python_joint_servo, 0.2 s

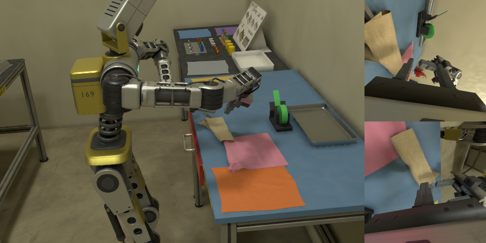R joints 84 7 -93 61 121 -78 -36, 453 69 983, -38 43 -82, -91 0 42, 0. L joints 65 61 -115 137 -46 -60 22, 404 124 995, 89 -42 -17, 18 0 98, 59. Torso joints 465. Base. Camera 198 -1478 1713, 4 90 -44, 100 -7 -6
right.servo_j([1.467, 0.126, -1.621, 1.062, 2.114, -1.359, -0.628])
right.gripper.move(0.000)
left.servo_j([1.127, 1.072, -2.005, 2.388, -0.794, -1.050, 0.387])
left.gripper.move(0.059)
torso.move(0.465)
base.move(0.000, 0.000, 0.000)

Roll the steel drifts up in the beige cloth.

right.servo_j([1.467, 0.125, -1.621, 1.060, 2.114, -1.360, -0.628])
right.gripper.move(0.004)
left.servo_j([1.128, 1.073, -2.005, 2.389, -0.793, -1.048, 0.387])
